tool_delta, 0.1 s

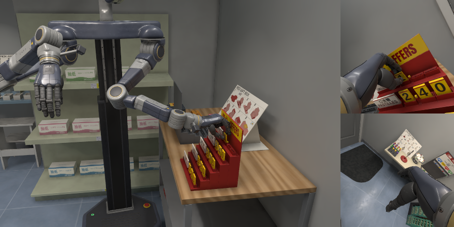R -365 286 817, 0 100 0, 25 0 -97, 96, tips 15 -12 123, 21 106 124, 4 106 125, -13 107 122, -28 104 102. L 248 498 1070, 63 77 13, -73 64 -23, 16, tips 15 -29 124, 23 -61 128, 6 -58 124, -10 -42 57, -22 -41 52. Base. Camera 700, 0 35 94, 100 -1 0

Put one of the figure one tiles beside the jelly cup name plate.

R500500500500500500500 L500496495500500500508t500500500i500495498m500491501r500500504l501501504 B500500500
